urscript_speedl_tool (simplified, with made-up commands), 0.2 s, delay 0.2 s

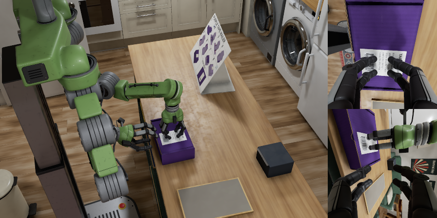R -111 1068 1044, 87 44 23, 44 -90 2, 50, tips 18 -33 147, 18 33 147, -18 33 147, -18 -33 147. L -23 1152 1152, -2 100 -1, 97 2 24, 24, tips 18 20 147, 18 -20 147, -18 -20 147, -18 20 147. Base. Camera 2112, -4 66 75, 100 5 0

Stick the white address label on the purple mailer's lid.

right: speedl(in_tool([0.000, 0.000, 0.000, 0.00, 0.00, 0.00]), a=5)
right: rq_move(154)
right: set_thumb([0.000, 0.000, 0.000])
right: set_index([0.000, 0.000, 0.000])
right: set_middle([0.000, 0.000, 0.000])
right: set_ring([0.000, 0.000, 0.000])
left: speedl(in_tool([0.001, -0.002, 0.015, 0.00, 0.00, 0.00]), a=5)
left: rq_move(206)
left: set_thumb([0.000, 0.000, 0.000])
left: set_index([0.000, 0.000, 0.000])
left: set_middle([0.000, 0.000, 0.000])
left: set_ring([0.000, 0.000, 0.000])
set_base([0.000, 0.000, 0.00])
